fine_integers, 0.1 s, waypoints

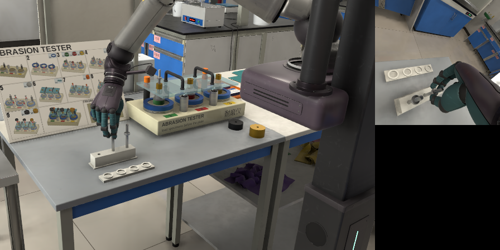R 415 381 92, 0 0 -100, -68 73 0, 10, tips 15 32 124, 24 57 126, 6 58 125, -10 40 60, -21 40 55. Base. Camera -577 876 584, 73 -56 -39, -59 -81 6
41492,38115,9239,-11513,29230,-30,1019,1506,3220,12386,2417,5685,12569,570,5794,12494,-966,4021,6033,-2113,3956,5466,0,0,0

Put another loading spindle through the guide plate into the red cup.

41480,38100,13690,-11411,29287,46,0,1608,4215,12182,2225,4992,12360,559,5394,12319,-967,4022,5794,-2113,4056,5266,-11,20,2
